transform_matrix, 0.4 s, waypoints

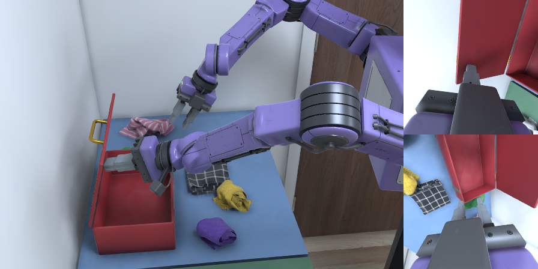R 621 -43 237, 50 8 -86, 85 15 50, 30. L 741 196 267, 97 -3 -25, -25 1 -97, 0. Base. Camera 435 950 890, 10 -82 -57, -99 -11 -2
right matrix: -0.167 0.851 0.499 0.621 0.986 0.149 0.077 -0.043 -0.009 0.504 -0.863 0.237; gripper: 0.030
left matrix: -0.035 -0.250 0.968 0.741 -0.999 0.011 -0.034 0.196 -0.002 -0.968 -0.250 0.267; gripper: 0.000
base: 0.000 0.000 0.000

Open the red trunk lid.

right matrix: -0.167 0.851 0.498 0.621 0.986 0.148 0.078 -0.043 -0.008 0.504 -0.864 0.237
left matrix: -0.036 -0.283 0.958 0.783 -0.999 0.010 -0.034 0.203 0.000 -0.959 -0.283 0.277
